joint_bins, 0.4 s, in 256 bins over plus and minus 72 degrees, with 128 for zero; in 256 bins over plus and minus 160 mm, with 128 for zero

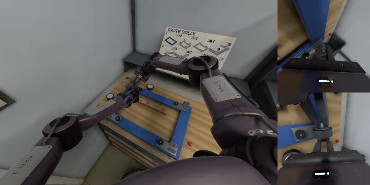R joints 89 29 -115 47 -37 27 -9, 732 -222 84, 36 39 -85, 64 56 53, 17. L joints 64 -9 -96 49 -3 -46 36, 692 -175 81, 86 -19 -47, 50 45 74, 17. Torso joints 770. Base. Camera 132 -29 640, 63 -23 -74, -34 -94 0

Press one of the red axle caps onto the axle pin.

128 128 128 129 127 127 129 83 128 126 128 124 128 130 128 0 128 128 128 128
